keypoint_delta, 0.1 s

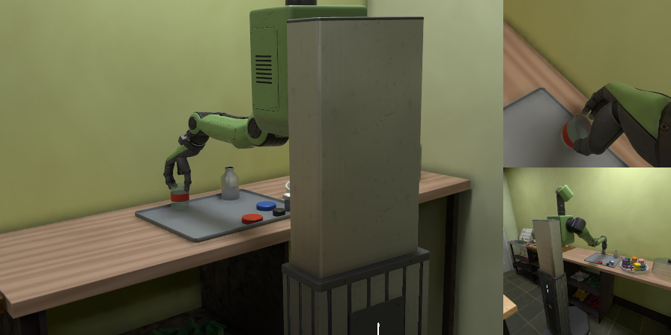R -234 419 1760, 0 100 0, -75 0 66, 46, tips 15 14 124, 24 75 125, 6 75 125, -10 40 66. Base. Camera 496, -1 21 98, 100 3 0

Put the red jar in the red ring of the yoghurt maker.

R500500500487499511512499490t501523496i499489498m500491497r500500497 B500500500
